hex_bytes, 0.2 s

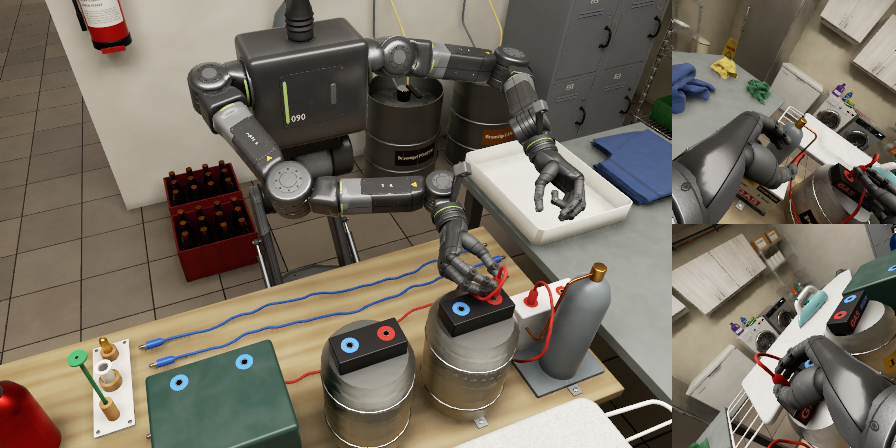R 251 689 612, 68 24 -69, -71 -1 -71, 12, tips 13 31 124, 23 58 125, 6 58 125, -10 43 56, -22 42 51. L 406 680 790, -46 38 -80, -87 0 50, 30, tips 15 -24 124, 24 -69 125, 6 -69 125, -10 -40 66, -22 -39 60. Base. Camera 1002, -2 67 75, 100 3 0

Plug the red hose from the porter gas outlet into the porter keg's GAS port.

7C57F7814800800800FEA8198777B77F27D17EC8047C87E18037FC810800800800800800800800800800B01800800800800800800800800800800800800800800800800800800
